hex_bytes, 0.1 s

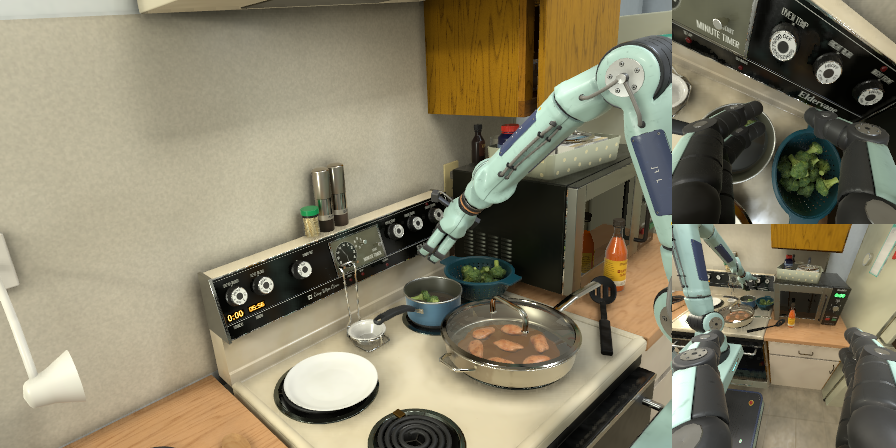R 1073 229 738, -65 35 68, 73 1 68, 152, tips 0 -92 177, 15 90 178, -15 90 178. L 203 496 1224, -39 71 59, 48 -40 78, 53, tips 0 38 177, 15 -37 178, -15 -37 178. Camera 688, -3 33 95, 99 10 0

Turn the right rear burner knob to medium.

80080080080080080000080080080080080080080080080080D81B7F87EA82D7D1A78800800800800800800800800800
